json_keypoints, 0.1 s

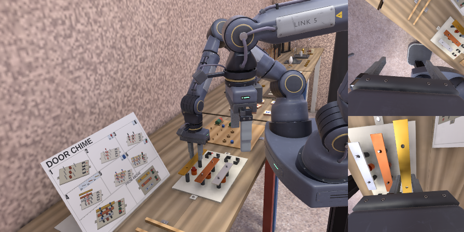R 447 -94 70, -1 0 -100, 87 -50 0, 28. L 350 303 359, 0 0 -100, 0 -100 0, 110. Base. Camera 464 883 651, 5 -92 -38, -100 -2 -9
{"right": {"points": [448.1, -93.9, 189.8, 426.8, -82.6, 69.8, 468.0, -106.4, 69.7]}, "left": {"points": [349.8, 303.2, 478.6, 349.6, 238.1, 358.6, 349.6, 368.1, 358.6]}, "base": [0.0, 0.0, 0.000]}

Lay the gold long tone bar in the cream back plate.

{"right": {"points": [448.3, -94.0, 181.5, 439.1, -89.4, 61.5, 456.5, -99.4, 61.5]}, "left": {"points": [350.1, 303.0, 478.6, 349.8, 238.1, 358.5, 349.8, 368.1, 358.6]}}
